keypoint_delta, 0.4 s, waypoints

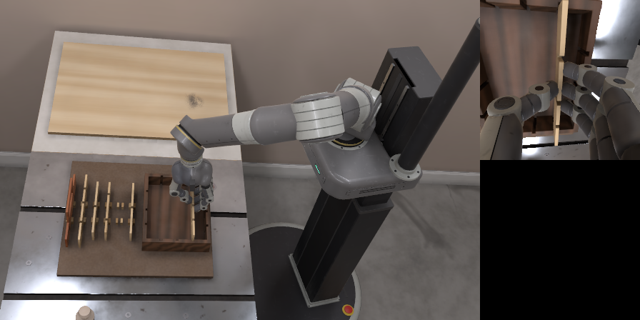R 84 1416 1031, 12 99 0, 99 -12 7, 0, tips 0 -13 175, 30 10 177, 0 10 178, -30 10 178. Base. Camera 2384, 12 76 64, 99 -16 0

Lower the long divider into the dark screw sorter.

R500510500t500523488i500488495m500487495r500487494 B500500500
